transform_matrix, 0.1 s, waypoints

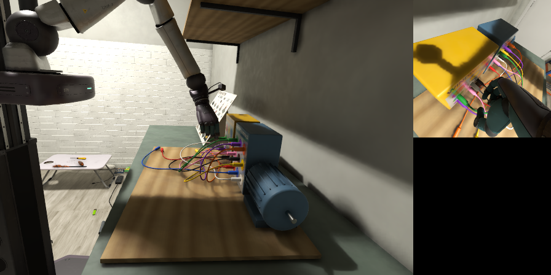R 588 209 926, 15 26 -95, 34 -92 -20, 9, tips 18 30 106, 18 64 108, 7 43 73, -10 40 64, -21 39 58. Base. Camera 557 -652 1154, 0 97 -26, 100 1 6
matrix: 0.928 0.343 0.149 0.588 0.297 -0.918 0.265 0.209 0.227 -0.202 -0.953 0.926; gripper: 0.009; thumb: 0.018 0.030 0.106; index: 0.018 0.064 0.108; middle: 0.007 0.043 0.073; ring: -0.010 0.040 0.064; little: -0.021 0.039 0.058
base: 0.000 0.000 0.000

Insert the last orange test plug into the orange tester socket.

matrix: 0.807 0.587 0.056 0.576 0.559 -0.792 0.244 0.226 0.188 -0.165 -0.968 0.922; thumb: 0.018 0.029 0.106; index: 0.017 0.065 0.107; middle: 0.007 0.043 0.074; ring: -0.010 0.039 0.065; little: -0.021 0.039 0.059
base: 0.000 0.001 0.000
